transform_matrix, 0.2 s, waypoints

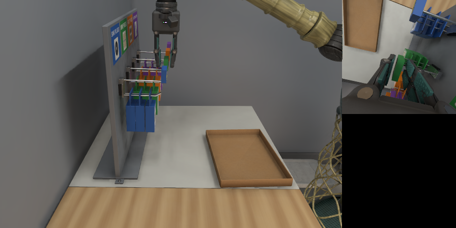R 884 -325 300, 2 -3 -100, 81 -58 3, 29. Camera 1418 489 522, -52 -76 -38, -83 56 -1
matrix: 0.585 0.811 0.019 0.884 0.811 -0.584 -0.029 -0.325 -0.012 0.032 -0.999 0.300; gripper: 0.029

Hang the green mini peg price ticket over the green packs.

matrix: 0.585 0.811 0.020 0.884 0.811 -0.584 -0.029 -0.325 -0.012 0.033 -0.999 0.305
